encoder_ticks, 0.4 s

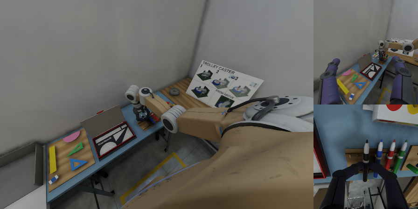R joints 43 -3 -4 53 -31 -104 124, 472 -240 910, -11 -16 -98, 4 -99 15, 8, tips 0 -12 145, 0 12 146. L joints -24 43 53 130 -59 30 157, 329 311 1227, 62 -78 -7, -78 -62 8, 126, tips 0 75 146, 0 -74 147. Torso joints 628. Base. Head -37 46. Camera 80 -46 1499, 56 -42 -72, -60 -80 0
2534,2017,1998,2651,1690,861,3461,8,0,-12,145,0,12,146,1774,2532,2646,3533,1372,2394,3840,126,0,75,146,0,-74,147,628,0,0,2048,1630,2571

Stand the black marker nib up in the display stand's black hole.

2455,2000,2024,2863,1650,799,3466,0,0,1,139,0,-9,136,1775,2532,2644,3532,1372,2393,3840,126,0,75,146,0,-74,147,628,0,0,2048,1631,2569
